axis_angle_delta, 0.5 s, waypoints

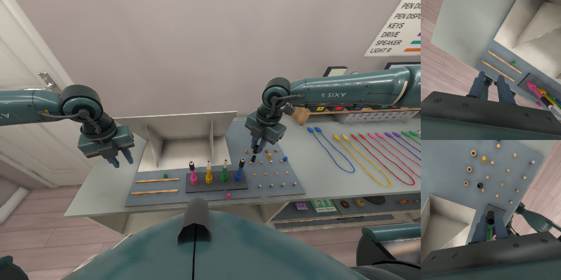R 431 -199 177, 0 0 -100, -82 -57 0, 16. L 391 247 193, 3 5 -100, 33 -94 -4, 29. Base. Head -4 46. Camera 110 -6 556, 70 -5 -71, -8 -100 0

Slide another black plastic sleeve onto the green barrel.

right position: -2.9 9.2 4.1; rotation: -0.01 -0.01 -1.00 15.7; gripper: 0.0
left position: 0.0 0.0 0.0
head: 0.1 0.0
